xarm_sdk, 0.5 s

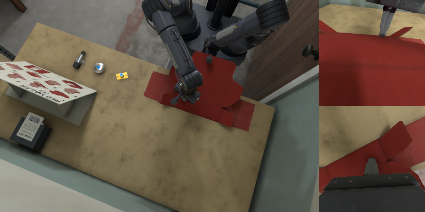R 505 -9 46, 2 1 -100, -34 -94 -1, 0. L 421 24 17, 89 0 -45, 0 -100 0, 110. Base. Camera 835 -18 1049, -24 -9 -97, -36 93 1
right.set_servo_cartesian([505.1, -9.3, 45.6, -179.1, -0.7, -20.0])
right.set_gripper_position(0)
left.set_servo_cartesian([421.4, 23.5, 17.0, 179.9, -63.3, 0.2])
left.set_gripper_position(850)
base.move(0.0, 0.0, 0.0)

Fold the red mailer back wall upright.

right.set_servo_cartesian([496.9, -9.1, 23.3, -179.9, 0.0, -19.5])
left.set_servo_cartesian([421.9, 25.5, 10.6, 180.0, -61.9, 0.3])
base.move(-0.2, 0.1, 0.0)
